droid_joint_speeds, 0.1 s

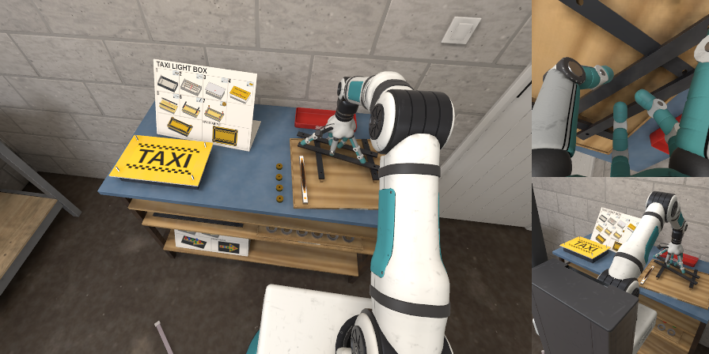R joints -3 51 72 0 58 19, 720 35 81, -1 0 -100, 96 -27 -1, 36, tips 0 -26 147, 113 -37 129, 15 21 147, -16 21 147, -111 -36 131. Torso joints 718. Base. Head 8 53. Camera 17 197 796, 59 8 -80, 14 -99 0

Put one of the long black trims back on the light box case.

[0.09, 0.17, -0.03, 0.02, -0.16, -0.09, 0.77, 0.000, 0.000, 0.000, 0.000, 0.000, 0.000, 0.000, 0.000, 0.000, 0.000, 0.000, 0.000, 0.000, 0.000, 0.000, 0.000, 0.000, 0.000, 0.00, 0.00, 0.00]
